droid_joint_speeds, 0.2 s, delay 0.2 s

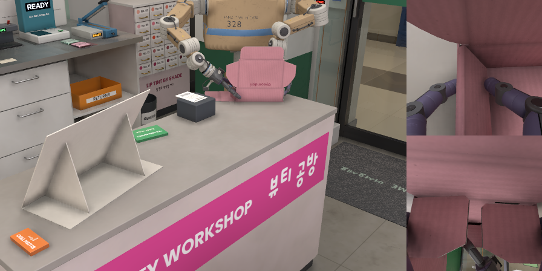R joints 78 28 -92 63 -43 35 -46, 503 -92 27, 3 80 -60, -100 2 -2, 126, tips 0 -79 144, 0 80 144. L joints 92 9 -106 89 -63 -39 -106, 542 96 32, 66 -3 -75, -4 -100 1, 24, tips 0 20 146, 0 -21 146. Torso joints 484. Base. Camera 2619 -376 775, -91 6 -41, 6 100 0

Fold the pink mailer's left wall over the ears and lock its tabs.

[0.00, 0.00, 0.00, 0.00, 0.00, 0.00, 0.00, 0.00, 0.000, 0.000, 0.000, 0.000, 0.000, 0.000, 0.00, -0.04, -0.01, -0.03, -0.04, -0.01, 0.01, 0.91, 0.000, 0.000, 0.000, 0.000, 0.009, 0.000, 0.000, 0.000, 0.000, 0.00]
